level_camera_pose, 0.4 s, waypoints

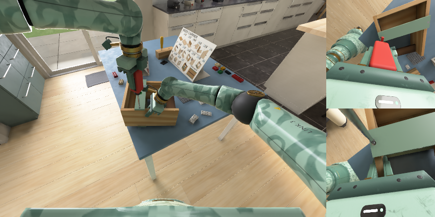R -82 511 396, -55 84 -3, -5 0 100, 15. L -107 307 392, -7 100 1, 46 2 89, 42. Base. Head 0 50. Camera 635, 0 77 64, 100 0 0
R479628349445584497495500600015 L473577348493600501546502589042 B500500500 E500500

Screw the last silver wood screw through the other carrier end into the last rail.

R479628349445583497494500600000 L473580348494600501547502588032
